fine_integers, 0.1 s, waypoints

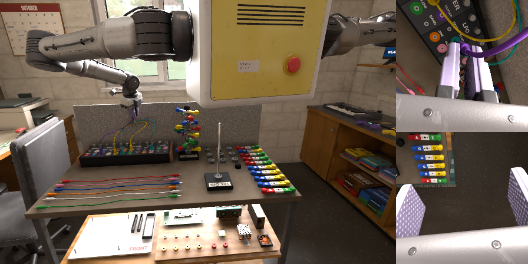R 366 -420 471, 0 0 -100, 0 -100 0, 94. L 520 336 254, 30 1 -95, 69 -69 21, 10. Camera -514 268 528, 91 -23 -36, -25 -97 -1
36633,-41976,47125,31409,19,4,9400,52012,33630,25448,27535,11867,4256,994

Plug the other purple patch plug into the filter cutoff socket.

36682,-41955,47125,31407,-116,3,9400,50555,33162,20654,28484,10882,6322,146
